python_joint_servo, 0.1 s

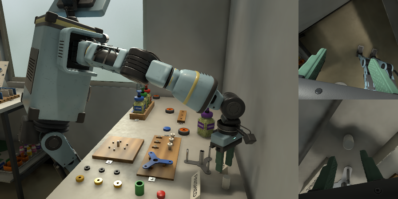R joints 94 84 -108 48 -70 67 -134, 300 -783 76, -1 0 -100, -100 -8 1, 44. L joints 105 77 -80 117 94 -97 41, 392 393 255, 1 -1 -100, 1 -100 1, 80. Torso joints 477. Base. Camera -266 -1178 494, 54 80 -28, 83 -56 0
right.servo_j([1.648, 1.460, -1.884, 0.842, -1.222, 1.173, -2.341])
right.gripper.move(0.044)
left.servo_j([1.835, 1.341, -1.394, 2.047, 1.633, -1.698, 0.720])
left.gripper.move(0.080)
torso.move(0.477)
base.move(0.000, 0.000, 0.000)

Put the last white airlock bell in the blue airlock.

right.servo_j([1.561, 1.392, -1.894, 0.692, -1.104, 1.141, -2.448])
left.servo_j([1.835, 1.342, -1.394, 2.048, 1.633, -1.697, 0.719])
